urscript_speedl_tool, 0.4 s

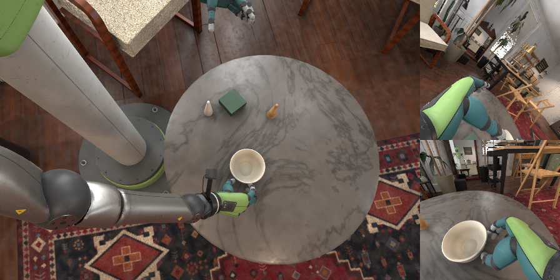R 97 881 122, 24 80 55, 92 0 -39, 38, tips 15 20 124, 24 73 125, 6 73 125, -10 40 66, -21 39 60. L 60 650 531, 30 16 -94, -96 4 -29, 96, tips 15 12 123, 21 -106 124, 4 -106 125, -13 -107 122, -28 -104 102. Camera 930, 0 96 29, 100 0 0

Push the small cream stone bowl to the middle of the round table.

speedl(in_tool([0.076, -0.042, 0.056, 0.20, -0.09, -0.26]), a=5) # right
rq_move(154) # right
set_thumb([0.000, 0.000, 0.000]) # right
set_index([-0.003, -0.001, 0.000]) # right
set_middle([0.000, 0.000, 0.000]) # right
set_ring([0.000, 0.000, 0.000]) # right
set_little([0.000, 0.000, 0.000]) # right
speedl(in_tool([0.000, 0.000, 0.000, 0.00, 0.00, 0.00]), a=5) # left
rq_move(0) # left
set_thumb([0.000, 0.000, 0.000]) # left
set_index([0.000, 0.000, 0.000]) # left
set_middle([0.000, 0.000, 0.000]) # left
set_ring([0.000, 0.000, 0.000]) # left
set_little([0.000, 0.000, 0.000]) # left
